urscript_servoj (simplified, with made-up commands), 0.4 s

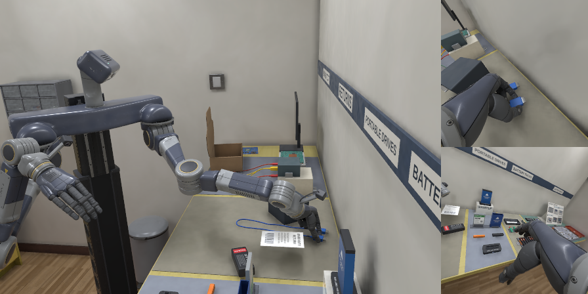R joints 43 59 -30 122 58 -99 35, 465 -163 260, 24 38 -89, 94 13 31, 96, tips 15 -12 123, 21 106 124, 4 106 125, -13 107 122, -28 104 102. L joints -2 76 78 32 -113 -70 110, 639 491 16, 32 20 -93, 54 -84 0, 7, tips 15 -31 124, 16 -62 125, 7 -44 68, -10 -41 60, -21 -40 54. Torso joints 562. Base. Camera 1323 -313 656, -80 52 -30, 56 83 -6
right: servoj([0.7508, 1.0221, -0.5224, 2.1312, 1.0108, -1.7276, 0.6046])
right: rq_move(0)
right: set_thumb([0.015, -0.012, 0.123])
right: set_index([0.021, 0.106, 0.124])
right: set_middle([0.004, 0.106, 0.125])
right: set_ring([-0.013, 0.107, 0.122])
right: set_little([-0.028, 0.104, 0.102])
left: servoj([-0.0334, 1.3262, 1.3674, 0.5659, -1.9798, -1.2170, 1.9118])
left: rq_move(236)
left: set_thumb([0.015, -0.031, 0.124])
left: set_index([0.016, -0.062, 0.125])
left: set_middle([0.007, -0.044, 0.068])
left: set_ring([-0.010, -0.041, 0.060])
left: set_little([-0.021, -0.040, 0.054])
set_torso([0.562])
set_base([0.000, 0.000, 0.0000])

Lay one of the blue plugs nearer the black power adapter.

right: servoj([0.7535, 1.0166, -0.5233, 2.1337, 1.0100, -1.7260, 0.6015])
left: servoj([-0.1130, 1.3730, 1.3717, 0.7110, -1.9665, -1.2228, 1.7903])
left: rq_move(255)
left: set_thumb([0.016, -0.038, 0.122])
left: set_index([0.017, -0.054, 0.123])
left: set_middle([0.007, -0.044, 0.064])
left: set_ring([-0.011, -0.043, 0.057])
left: set_little([-0.021, -0.041, 0.053])
set_torso([0.563])
